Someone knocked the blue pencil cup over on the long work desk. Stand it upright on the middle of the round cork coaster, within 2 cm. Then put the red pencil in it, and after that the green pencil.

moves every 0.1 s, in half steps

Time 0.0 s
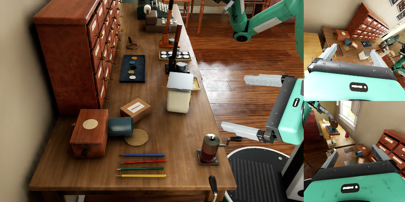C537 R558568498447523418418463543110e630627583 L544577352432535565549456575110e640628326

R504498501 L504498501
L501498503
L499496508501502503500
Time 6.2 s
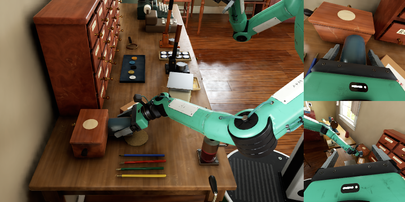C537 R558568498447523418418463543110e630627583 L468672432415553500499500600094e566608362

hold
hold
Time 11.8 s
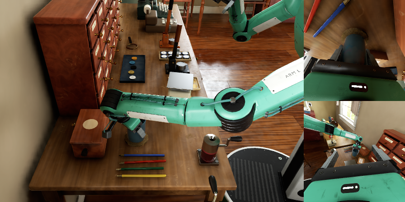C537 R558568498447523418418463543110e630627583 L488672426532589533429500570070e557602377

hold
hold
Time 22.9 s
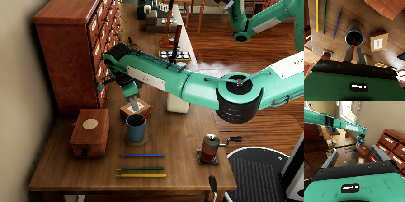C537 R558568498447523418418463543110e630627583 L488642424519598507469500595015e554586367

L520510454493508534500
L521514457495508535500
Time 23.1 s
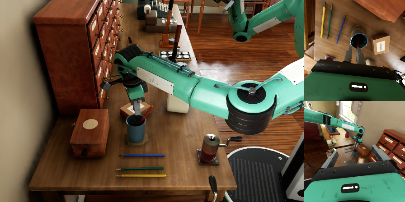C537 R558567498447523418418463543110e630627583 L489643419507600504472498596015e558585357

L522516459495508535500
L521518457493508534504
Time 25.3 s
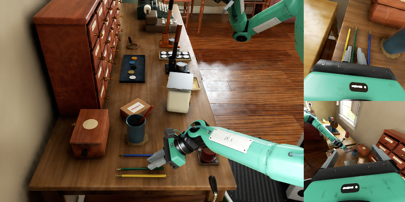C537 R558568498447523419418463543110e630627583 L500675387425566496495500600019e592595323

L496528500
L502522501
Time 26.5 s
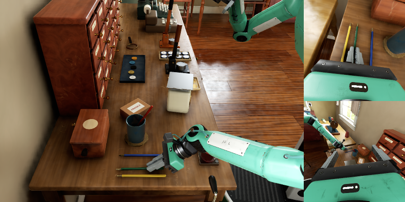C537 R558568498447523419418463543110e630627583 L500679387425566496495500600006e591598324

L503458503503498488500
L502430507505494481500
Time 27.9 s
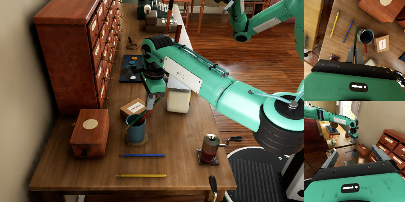C537 R558568498447523419418463543110e630627583 L499629413494600503468495595006e565579342

L497472552507490466500
L499484553508490469500
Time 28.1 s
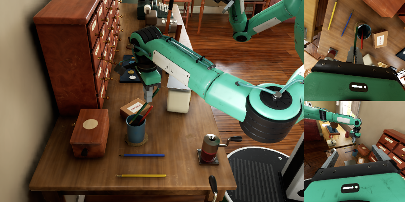C537 R558568498447523419418463543110e630627583 L498626418507600506464497593006e560579349

L500490549506490472500
L500494539506494479500
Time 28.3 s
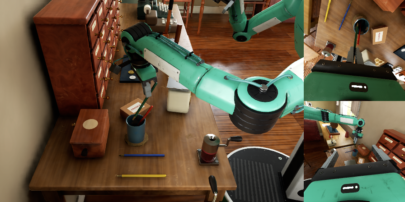C537 R558568498447523419418463543110e630627583 L498625424517598509460499592006e557580356

L501494526504496484500
L501496513503496493500
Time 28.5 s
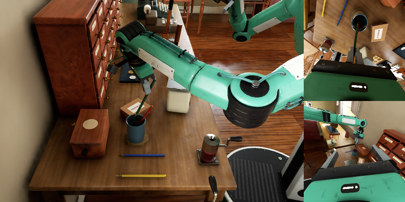C537 R558568498447523418418463543110e630627583 L498624427523597511458500591006e555580360

L503498503501498498500
hold
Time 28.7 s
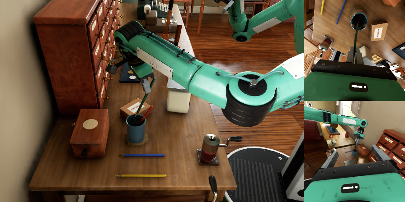C537 R558568498447523418418463543110e630627583 L498624428524596511458500591006e555580360

hold
hold
hold
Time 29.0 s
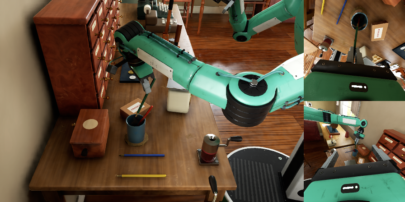C537 R558568498447523419418463543110e630627583 L498624427524596511458500591006e555580360

L500500500
L501500498
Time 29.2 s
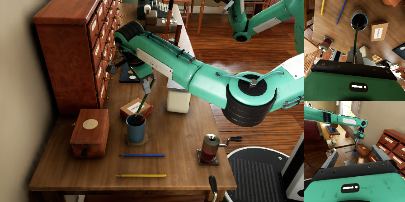C537 R558568498447523418418463543110e630627583 L498625427524596511458500591006e555580360

hold
hold
hold
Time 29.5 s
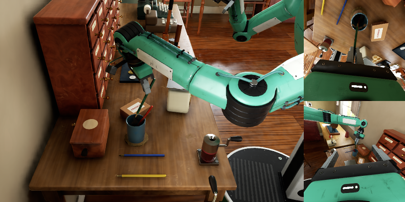C537 R558568498447523418418463543110e630627583 L498625427524596511458500591006e555580360

L500518500
L497540497
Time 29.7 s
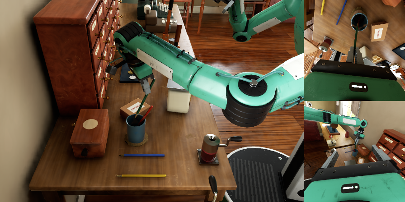C537 R558567498447523418418463543110e630627583 L498626427524596511458500591006e555581360

L493560495e500520511
L490570494501500498500e498520516
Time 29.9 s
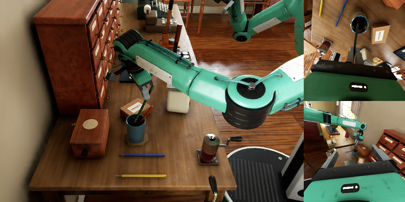C537 R558568498447523418418463543110e630627583 L497633427524596511458500591006e555583361

L490576494
L491570494
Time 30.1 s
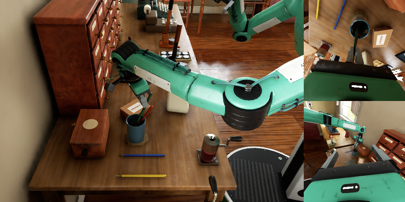C537 R558568498447523419418463543110e630627583 L495641426526596511458501591006e555586363

L493552495
L497536497
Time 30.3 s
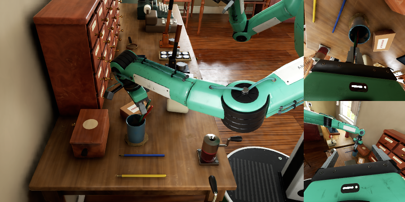C537 R558568498447523418418463543110e630627583 L494647425526596511458501591006e556588364

L499524497
L499520497500500500510
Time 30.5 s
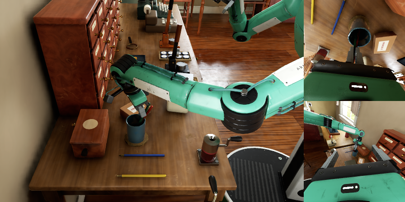C537 R558567498447523418418463543110e630627583 L494651425525596511458501591006e556590365

L501510498500500500509
hold
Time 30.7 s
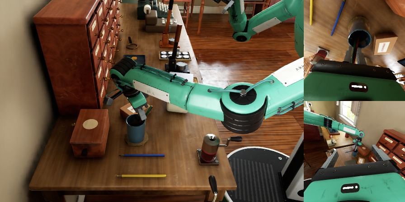C537 R558568498447523418418463543110e630627583 L494652425526596511458501591016e556590365

hold
L502498501
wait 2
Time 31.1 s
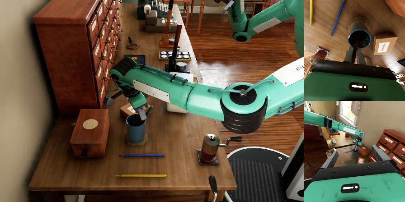C537 R558568498447523418418463543110e630627583 L494652425526596511458501591015e556590365

hold
L496478494
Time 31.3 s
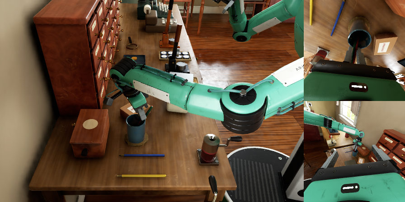C537 R558568498447523418418463543110e630627583 L494652425526596511458501591015e556590365

L490456492499500502540
L485430490498500506540
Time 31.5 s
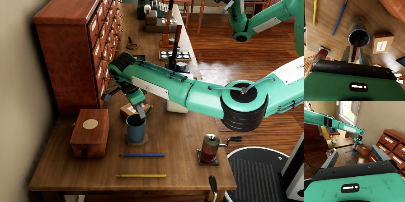C537 R558568498447523418418463543110e630627583 L492646424525596511458501591038e555588365

L487414489494500509540
L494410493491500518540e497454480
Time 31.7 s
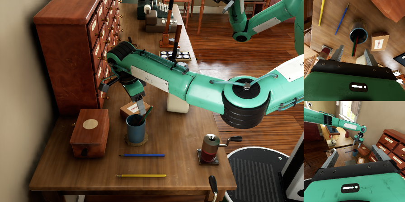C537 R558568498447523418418463543110e630627583 L490637423520598509458501591077e555585363

L502418501487500527540
L507424505486500531522
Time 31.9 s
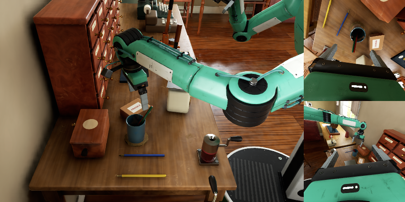C537 R558567498447523418418463543110e630627583 L490628423509600504458501591110e555580360

L509434506486500529500
L507450505489500522500
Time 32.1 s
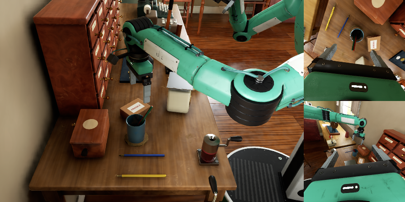C537 R558567498447523418418463543110e630627583 L491622424499600499458501591110e556576357

L505466504492500514500
L504482501
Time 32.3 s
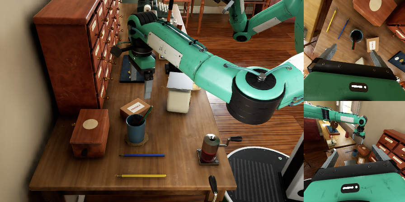C537 R558568498447523418418463543110e630627583 L491619424494600496458501591110e556575356

hold
hold
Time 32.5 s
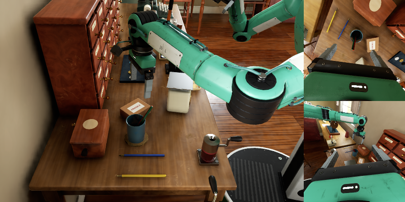C537 R558568498447523418418463543110e630627583 L491619424495600496458501591110e556574356

hold
hold
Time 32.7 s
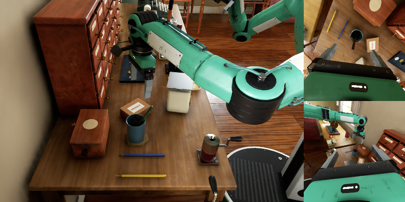C537 R558568498447523418418463543110e630627583 L491619424495600496458501591110e556574356

hold
hold
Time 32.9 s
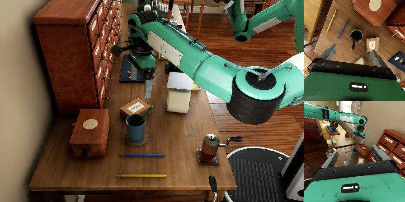C537 R558568498447523418418463543110e630627583 L491619424495600496458501591110e556574356

hold
hold
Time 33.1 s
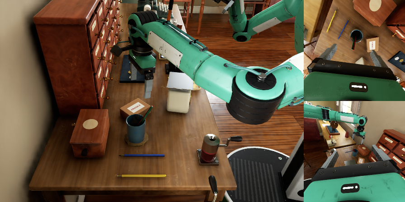C537 R558568498447523418418463543110e630627583 L491619424495600496458501591110e556574356

done
